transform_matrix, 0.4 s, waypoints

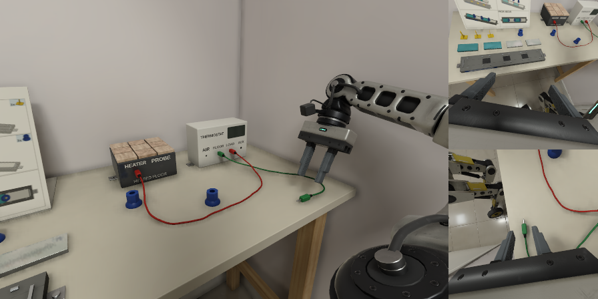R 219 -561 68, 12 40 -91, 96 -28 0, 36. L 275 192 226, 56 -47 -68, -66 -75 -3, 110. Base. Head -52 20. Camera 98 -73 297, 58 -74 -34, -78 -62 0
right matrix: 0.256 0.960 0.116 0.219 0.871 -0.281 0.403 -0.561 0.419 -0.003 -0.908 0.068; gripper: 0.036
left matrix: 0.493 -0.664 0.563 0.275 -0.467 -0.748 -0.472 0.192 0.734 -0.030 -0.678 0.226; gripper: 0.110
base: 0.000 0.000 0.000
head: -0.902 0.346

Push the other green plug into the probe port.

right matrix: 0.378 0.922 0.084 0.221 0.900 -0.387 0.198 -0.552 0.215 0.000 -0.977 0.017
left matrix: 0.493 -0.663 0.563 0.275 -0.467 -0.748 -0.472 0.192 0.734 -0.031 -0.678 0.226
head: -0.901 0.347
